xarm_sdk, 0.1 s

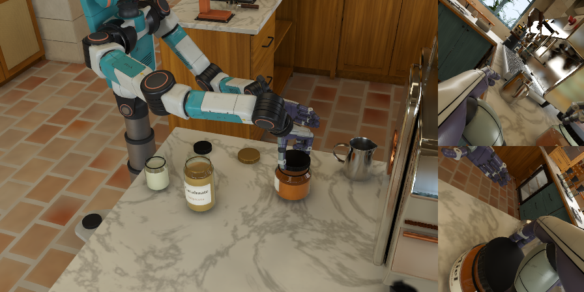R 696 -328 118, 11 -6 -99, 46 89 0, 80, tips 13 1 123, 25 96 121, 6 96 123, -8 29 64, -17 31 56. L 644 -114 90, 30 -94 -16, -95 -31 0, 93, tips 15 37 105, 21 -130 99, 4 -132 103, -13 -133 99, -32 -124 76. Camera 877 -1377 909, -29 76 -58, 94 34 -4
right.set_servo_cartesian([696.1, -327.5, 118.4, -179.8, 7.4, 152.8])
right.set_gripper_position(734)
right.move_thumb(13.2, 0.7, 122.8)
right.move_index(24.6, 96.5, 121.3)
right.move_middle(6.1, 95.8, 122.8)
right.move_ring(-7.5, 29.1, 63.9)
right.move_little(-16.9, 31.0, 56.4)
left.set_servo_cartesian([644.3, -113.5, 90.1, -178.7, -80.9, -73.5])
left.set_gripper_position(850)
left.move_thumb(14.6, 36.8, 105.3)
left.move_index(21.4, -130.4, 99.1)
left.move_middle(3.8, -132.0, 102.9)
left.move_ring(-12.7, -132.6, 99.3)
left.move_little(-32.3, -124.1, 76.4)

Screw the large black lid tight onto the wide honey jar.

right.set_servo_cartesian([696.8, -329.0, 103.9, -179.9, 6.9, 143.2])
right.set_gripper_position(599)
right.move_thumb(17.2, 44.6, 114.0)
right.move_index(21.5, 71.5, 123.3)
right.move_middle(6.9, 69.6, 119.9)
right.move_ring(-7.8, 29.3, 63.1)
right.move_little(-16.9, 31.1, 57.4)
left.set_servo_cartesian([645.9, -114.0, 88.8, -179.3, -80.9, -72.8])
left.move_thumb(14.6, 36.7, 105.3)
left.move_index(21.3, -131.0, 99.0)
left.move_middle(3.9, -132.0, 102.8)
left.move_ring(-12.6, -132.7, 99.2)
left.move_little(-32.3, -124.2, 76.2)
